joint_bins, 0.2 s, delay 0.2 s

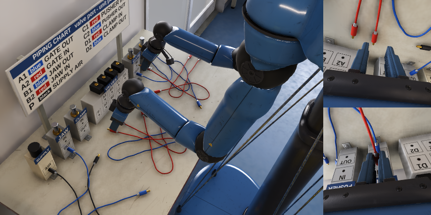R joints -8 11 91 -3 -82 8, 578 -156 108, 34 0 -94, 0 100 0, 12. L joints -12 3 94 -8 -79 24, 523 150 72, 33 7 -94, -19 98 1, 34. Torso joints 715. Base. Camera 42 733 1030, 29 -59 -76, -87 -49 4

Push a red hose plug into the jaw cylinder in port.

128 128 128 128 129 128 18 128 128 127 128 128 128 93 128 128 128 128
